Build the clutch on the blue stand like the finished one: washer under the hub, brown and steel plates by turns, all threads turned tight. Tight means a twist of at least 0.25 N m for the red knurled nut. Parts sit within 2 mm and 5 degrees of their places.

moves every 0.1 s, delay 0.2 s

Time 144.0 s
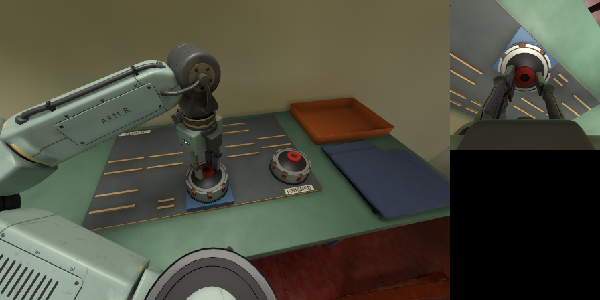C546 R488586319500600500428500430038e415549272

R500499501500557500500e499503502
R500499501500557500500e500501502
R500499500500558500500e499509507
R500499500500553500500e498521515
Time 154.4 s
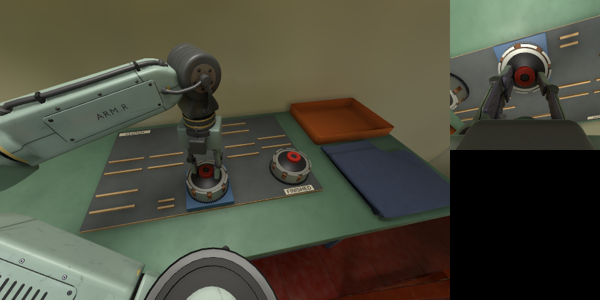C546 R488587320500600500400500497047e417541266

R500500500501446500500e499502501
R500500500501446500500e500500499
R500500500500446500500e501498499
R500500500500445500500e500500500
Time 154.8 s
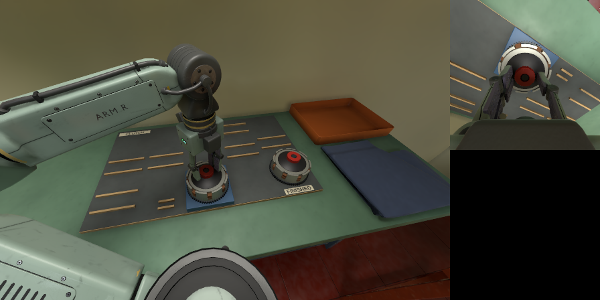C546 R488587319500600500431500427047e417540266

R500500500500446500500e500501501
R500500500500447500500e501498499
R500500500500447500500e501497498
R500500500500445500500e500500500
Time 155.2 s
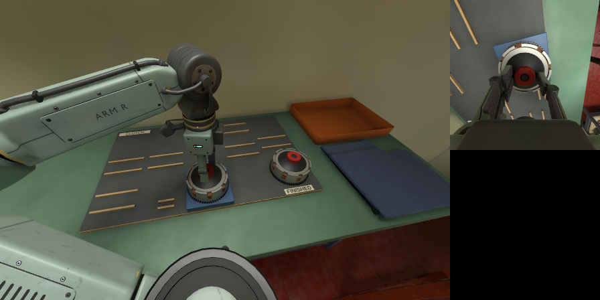C546 R488587319500600500503500400047e417540265

R500500500500445500500e499501501
R500500500500446500500e498504503
R500500500500446500500e499502501
R500500500500445500500e500500499
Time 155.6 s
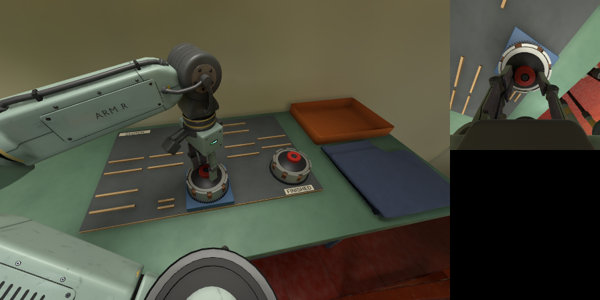C546 R488587319499600500573500432047e417539265

R500500500500445500500e500500500
R500500500500445500500e499502501
R500500500500447500500e500499499
R500500500500446500500e500498498
